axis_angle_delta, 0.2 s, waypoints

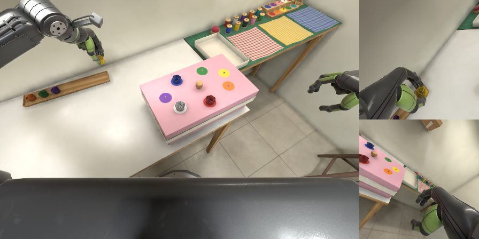R 342 -419 219, 26 1 -96, 93 25 26, 43, tips 15 18 124, 24 76 125, 6 76 125, -10 40 66, -21 39 59. L 559 311 192, 0 0 -100, -99 -16 0, 26, tips 14 -26 124, 23 -67 125, 6 -68 125, -10 -43 56, -22 -42 51. Base. Head 0 62. Camera 85 0 568, 47 0 -88, 0 -100 0

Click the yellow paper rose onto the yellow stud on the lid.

right position: 0.0 0.0 0.0; gripper: 4.3; thumb: 0.0 0.0 0.0; index: 0.0 0.0 0.0; middle: 0.0 -0.1 0.0; ring: 0.0 0.0 0.0; little: 0.0 0.0 0.0
left position: 0.0 -1.8 0.2; rotation: 0.04 0.07 -1.00 1.5; gripper: 1.1; thumb: 0.4 -3.4 -1.4; index: -0.1 1.6 -0.5; middle: -0.1 1.6 -0.7; ring: 0.0 0.1 0.1; little: 0.1 0.0 0.0
base: 0.0 0.1 0.0
